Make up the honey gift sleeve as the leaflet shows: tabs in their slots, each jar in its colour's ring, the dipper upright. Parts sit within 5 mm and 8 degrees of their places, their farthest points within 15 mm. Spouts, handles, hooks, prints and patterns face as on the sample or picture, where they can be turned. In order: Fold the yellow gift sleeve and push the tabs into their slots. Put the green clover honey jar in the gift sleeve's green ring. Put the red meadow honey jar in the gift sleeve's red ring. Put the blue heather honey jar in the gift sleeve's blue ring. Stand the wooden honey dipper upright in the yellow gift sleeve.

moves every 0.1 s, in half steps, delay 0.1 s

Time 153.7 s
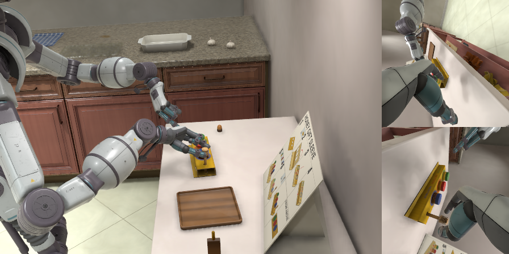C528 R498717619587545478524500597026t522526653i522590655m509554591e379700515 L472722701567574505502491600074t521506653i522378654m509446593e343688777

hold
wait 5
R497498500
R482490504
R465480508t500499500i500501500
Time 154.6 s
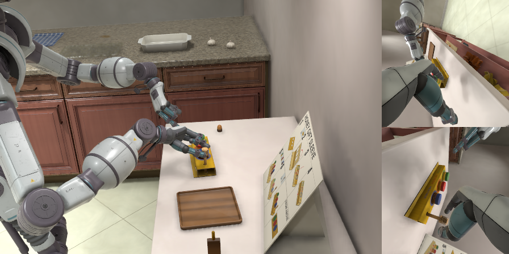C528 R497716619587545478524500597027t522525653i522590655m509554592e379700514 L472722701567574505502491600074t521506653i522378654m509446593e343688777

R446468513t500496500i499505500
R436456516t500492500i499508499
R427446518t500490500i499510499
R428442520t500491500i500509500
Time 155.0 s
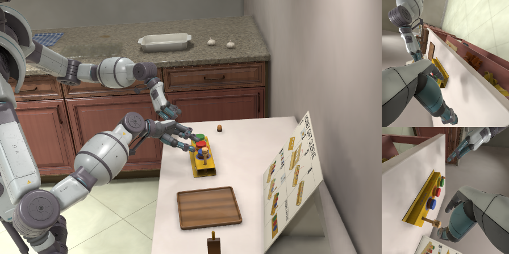C528 R485708622587545478524500597038t521518653i521598654m509555593e376700513 L472722701567574505502491600074t521506653i522378654m509446593e343688777

R452462513499500502500
R481484505
hold
hold
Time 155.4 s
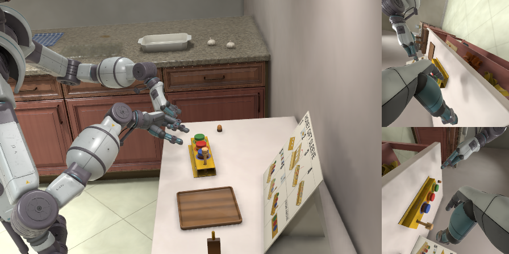C528 R478703623586545478524501597046t522513653i522603655m509555593e375700513 L472722701567574505502491600074t521506653i522378654m509446593e342689777

hold
hold
hold
hold
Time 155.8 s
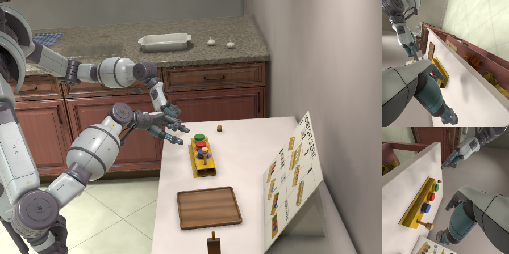C528 R478703623586545478524501597046t522513653i522603655m509555593e375700513 L472722701567574505502491600074t521506653i522378654m509446593e343688777

hold
hold
hold
hold
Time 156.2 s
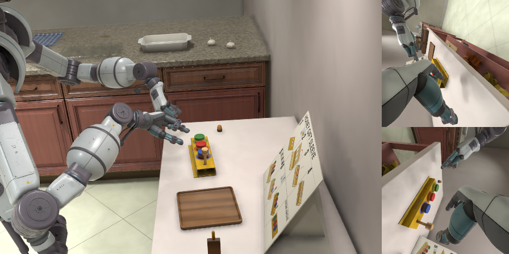C528 R479703623586545478524501597046t522513653i522603655m509555593e375700513 L472722701567574505502491600074t521506653i522378654m509446593e343688777

hold
hold
hold
hold
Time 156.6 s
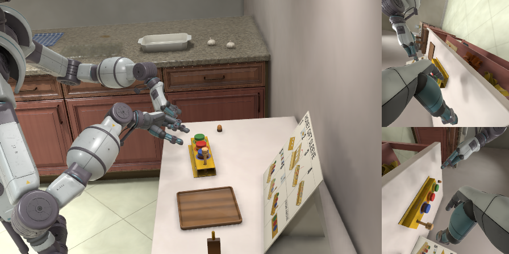C528 R479703623586545478524501597046t522513653i522603655m509555593e375700513 L472722701567574505502491600074t521506653i522378654m509446593e343688777

done
